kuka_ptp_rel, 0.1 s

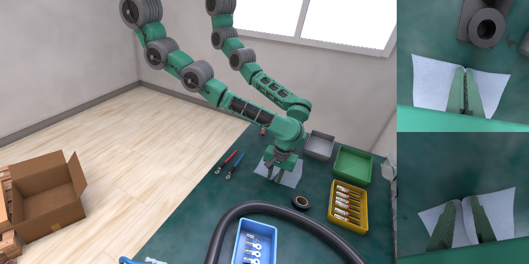R joints -13 30 26 22 152 93 68, 581 -98 770, 0 0 -100, -99 -14 0, 28. L joints -16 19 34 27 151 96 86, 550 75 766, 0 0 -100, 99 15 0, 2. Torso joints 345. Base. Camera 767 -789 1439, -54 62 -57, 74 67 3

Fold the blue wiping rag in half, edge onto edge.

R: PTP_REL {A1 -0.01, A2 0.03, A3 -0.12, A4 0.01, A5 0.01, A6 -0.16, A7 0.09}
R: GRIP(17.9)
L: GRIP(0.0)
